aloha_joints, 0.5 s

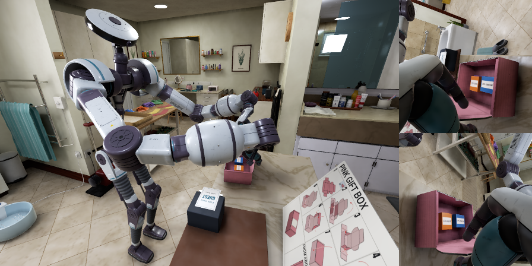R joints 80 30 -60 65 112 -86 -129, 797 -82 164, 32 48 -81, -83 55 0, 17, tips 21 32 153, 23 84 155, 9 54 93. L joints 54 32 -22 88 86 -89 -106, 751 190 158, 50 -30 -82, 53 85 1, 17, tips 21 -32 153, 23 -84 155, 9 -54 93. Torso joints 538. Base. Camera 835 -812 585, -34 86 -38, 93 36 -3
[0.934, 0.563, -0.385, 1.532, 1.501, -1.553, -1.849, 0.14, 0.021, -0.032, 0.153, 0.023, -0.084, 0.155, 0.009, -0.054, 0.093, 1.388, 0.521, -1.054, 1.140, 1.963, -1.503, -2.252, 0.14, 0.021, 0.032, 0.153, 0.023, 0.084, 0.155, 0.009, 0.054, 0.093, 0.538, 0.000, 0.000, 0.000]

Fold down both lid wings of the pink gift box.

[0.934, 0.564, -0.384, 1.533, 1.501, -1.553, -1.849, 0.04, 0.022, -0.041, 0.153, 0.023, -0.077, 0.155, 0.009, -0.054, 0.093, 1.387, 0.521, -1.054, 1.141, 1.962, -1.502, -2.252, 0.05, 0.022, 0.039, 0.153, 0.023, 0.075, 0.155, 0.009, 0.054, 0.093, 0.538, 0.000, 0.000, 0.000]
